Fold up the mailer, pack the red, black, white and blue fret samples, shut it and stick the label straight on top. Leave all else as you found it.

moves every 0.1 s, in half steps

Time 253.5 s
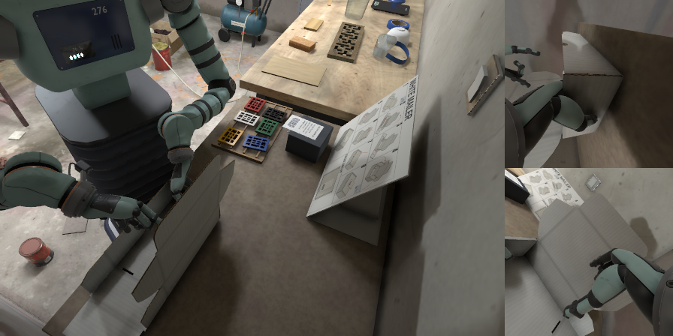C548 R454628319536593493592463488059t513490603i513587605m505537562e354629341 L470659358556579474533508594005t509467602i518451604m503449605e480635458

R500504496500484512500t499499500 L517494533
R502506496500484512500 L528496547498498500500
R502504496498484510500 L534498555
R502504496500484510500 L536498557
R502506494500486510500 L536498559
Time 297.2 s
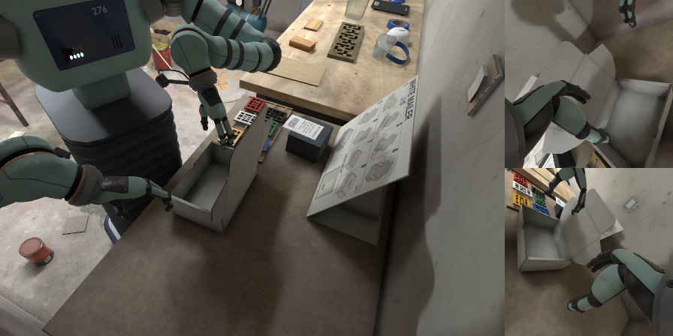C548 R454618324514599504595486526066t513500604i517579605m503579605e363612324 L482618378500600500434500575068t513501604i518420605m504420605e513600448

hold
R498496502500500500500
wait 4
R498498504 L496498504
hold
L498496502
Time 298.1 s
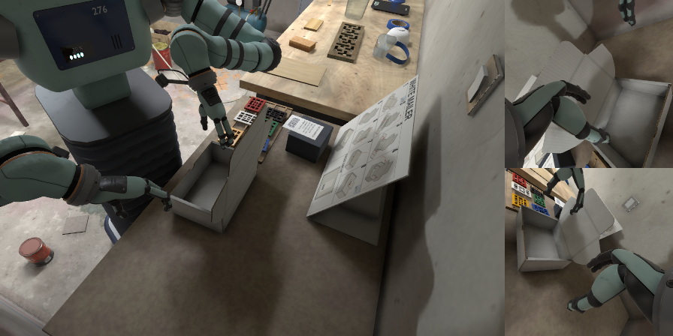C548 R454618325514599504596486526066t513500604i517579605m503579605e363612324 L482618378500600500434500575068t513501604i518420605m504420605e513600448

hold
hold
B498500504
B492500517
B483499533
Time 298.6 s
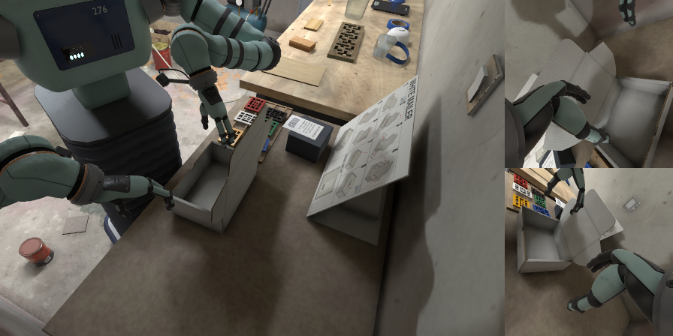C548 R455618325513599504595486527066t513500604i517579605m503579605e364612324 L483618379500600500433500574068t513501604i518420605m504420605e512600452

L494494508500500500500 B476498548
B471497558
B468497564
B468497564
B471497557
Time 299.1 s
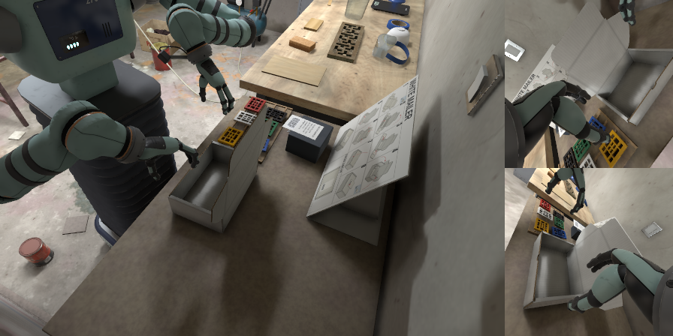C548 R463618350512599507588486546066t513500604i517579605m503579605e376612330 L479617409500600500419500559068t513501604i518420605m504420605e493599487

L502500496 B477498546
B485499532
B493499515
hold
hold
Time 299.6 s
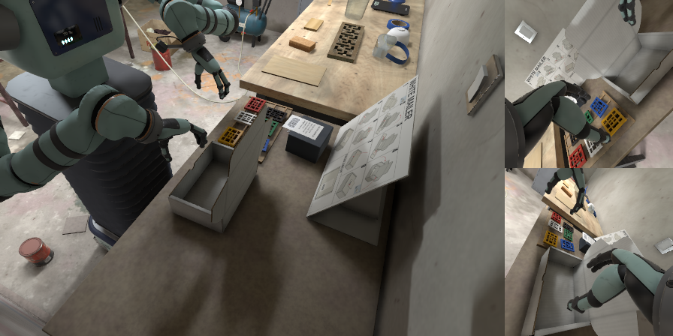C548 R466618365511599508581486557066t513500604i517579605m503579605e381612334 L475618425500600500413500549068t513501604i518420605m504420605e481600501

hold
hold
hold
hold
hold
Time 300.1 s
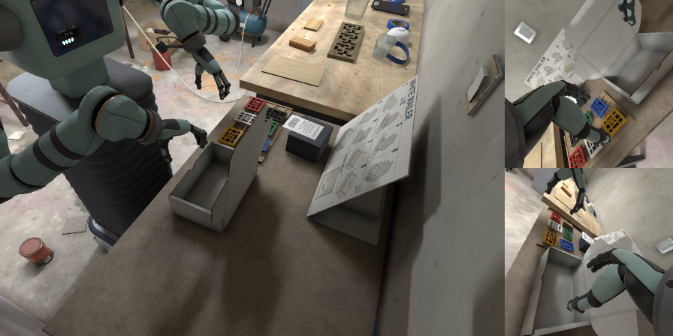C548 R466618365512599508581486556066t513500604i517579605m503579605e381612333 L475617425500600500413500549068t513501604i518420605m504420605e482600501

hold
R487504482500502500500 L510510498500512500500t500502500i500499500m500499500
R475510461500504500500 L520524497500524500500
R462514443500506500500 L526532499500530500500t500501500i500499500
R453518432500508500500e442510488 L530534499500534500500
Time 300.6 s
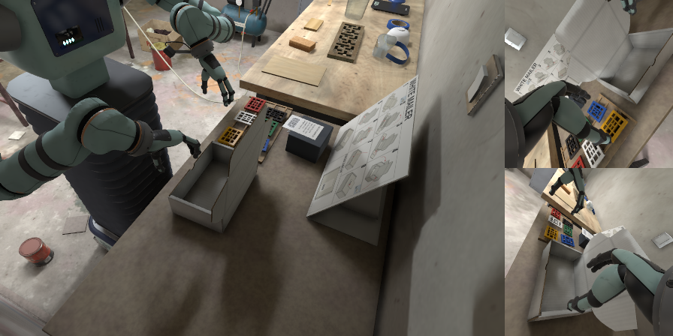C548 R463620359512599508583486555066t513500604i517579605m503579605e374612331 L479622424499600501419499559071t513503604i518419605m504420605e477607505

R451522424500510500500e440510492 L532536497498536498500
R453524422498510500500e442506494 L534536497498536498500
R453522424498510500500e446502494 L536536497498536500500
R455520430500508502500e452502496 L534538497498536500500
R464516443500506502500 L534536497500536500500
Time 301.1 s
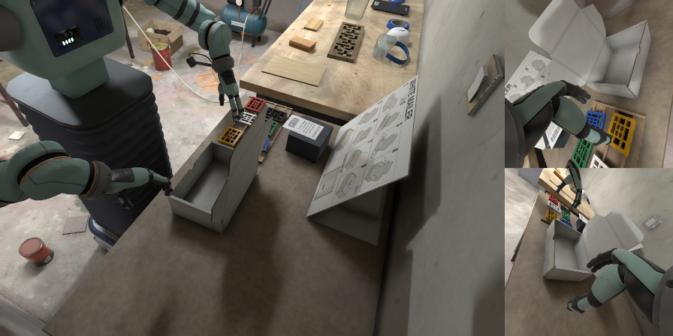C548 R449627336513599507587485547066t513500604i517579605m503579605e358614330 L489633423499600501447499585071t513502604i518419605m504419605e472612512

R475512461498506500500 L534532499500536500500
R485504481 L534528499498536498500
L534524499498536498500
L534518497498536500500
L534516497500536500500
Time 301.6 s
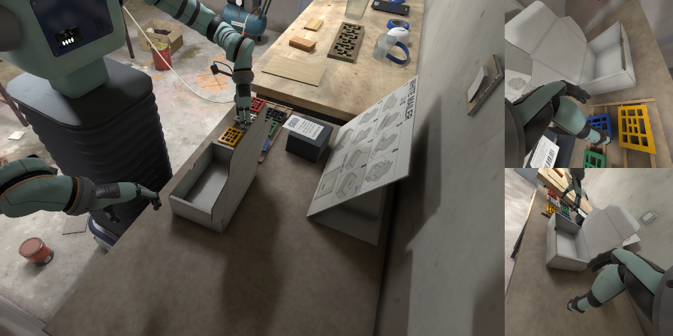C548 R445629330513599506588486544066t513500604i517579605m503579605e354614329 L499641421499600500479500598071t513502604i518419605m504419605e473611512

L534514497500536498500
L532514497500536498500
L532512497500536500500
L532512497500534500500
L528512497498532498500
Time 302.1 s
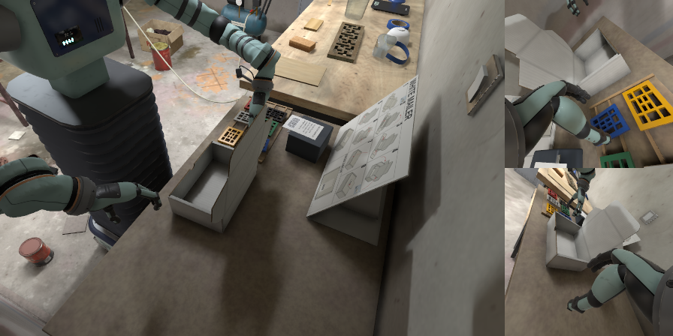C548 R446629330513599506588486544066t513500604i517579605m503579605e354614329 L509646420499600501513500599071t513502604i518419605m504419605e476608504

L524508499498526498500
L512502500500514500500
hold
hold
L498498502500500498500
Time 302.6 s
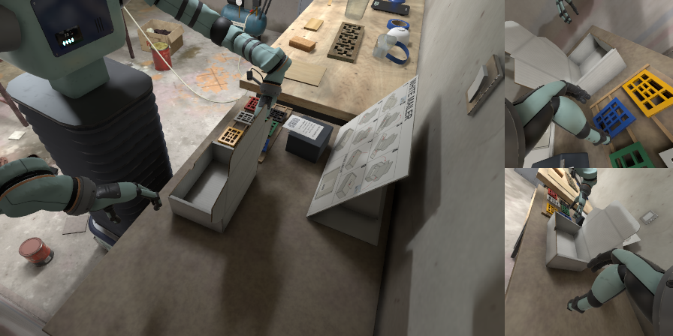C548 R446629330513599506588486544066t513500604i517579605m503579605e354614329 L512648419499600500525500597071t513502604i518419605m504419605e477607500

L500498502
hold
hold
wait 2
L500496504
hold
